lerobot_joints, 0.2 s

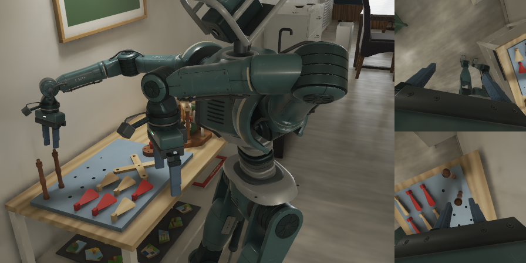R joints 85 54 -95 60 -83 72 -32, 572 -437 966, 14 10 -99, 59 -81 0, 39. L joints -17 127 33 127 -55 77 -131, 329 256 1159, 0 0 -100, 0 -100 0, 110. Torso joints 463. Base. Camera 522 980 1613, -31 -85 -42, -93 36 -3
{"right_j1.pos": 84.7, "right_j2.pos": 54.2, "right_j3.pos": -94.7, "right_j4.pos": 60.1, "right_j5.pos": -82.9, "right_j6.pos": 72.4, "right_j7.pos": -31.7, "right_grip.pos": 36, "left_j1.pos": -17.1, "left_j2.pos": 127.2, "left_j3.pos": 32.7, "left_j4.pos": 127.0, "left_j5.pos": -55.0, "left_j6.pos": 77.5, "left_j7.pos": -130.7, "left_grip.pos": 100, "t1.pos": 462.9, "forward.pos": 0.0, "left.pos": 0.0, "turn_left.pos": 0.0}

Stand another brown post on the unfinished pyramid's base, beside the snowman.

{"right_j1.pos": 84.6, "right_j2.pos": 54.2, "right_j3.pos": -94.5, "right_j4.pos": 60.1, "right_j5.pos": -82.9, "right_j6.pos": 72.4, "right_j7.pos": -31.7, "right_grip.pos": 36, "left_j1.pos": -17.1, "left_j2.pos": 127.2, "left_j3.pos": 32.7, "left_j4.pos": 127.1, "left_j5.pos": -55.0, "left_j6.pos": 77.4, "left_j7.pos": -130.6, "left_grip.pos": 100, "t1.pos": 462.9, "forward.pos": 0.0, "left.pos": 0.0, "turn_left.pos": 0.0}
